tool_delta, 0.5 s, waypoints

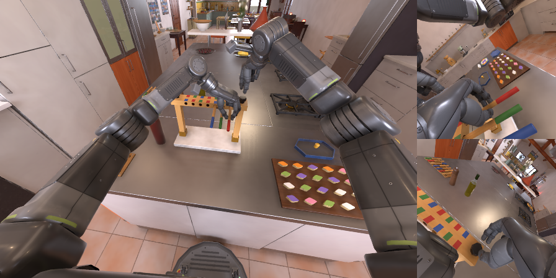R 153 269 571, 0 100 0, 1 0 100, 20, tips 15 29 124, 24 64 125, 7 65 126, -10 40 66, -21 39 60. L 88 344 474, 19 98 -3, -97 19 14, 7, tips 15 -35 124, 24 -57 126, 6 -57 125, -10 -43 56, -22 -42 51. Base. Head 4 45. Camera 604, 0 71 70, 100 0 0

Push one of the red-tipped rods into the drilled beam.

R500500500500500500499t500500500i500500500m500500500r500500500l500499500 L486499499500500500493t502486495i499508497m500505498r500500500l500500501 B500500500 E499500
